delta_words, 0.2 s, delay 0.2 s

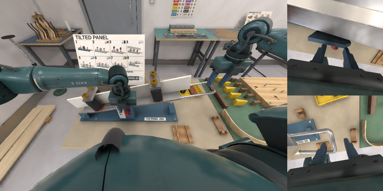R 332 296 335, 1 100 1, 100 -1 2, 48. L -86 409 261, 0 100 1, 100 0 0, 46. Base. Head -15 49. Camera 549, 0 75 66, 100 0 0

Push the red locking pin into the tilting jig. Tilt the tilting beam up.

R right 66 up 35 near 10 tipaway 7 tipright 6 open 26 L up 37 near 45 tipaway 0 open 28 B500500500
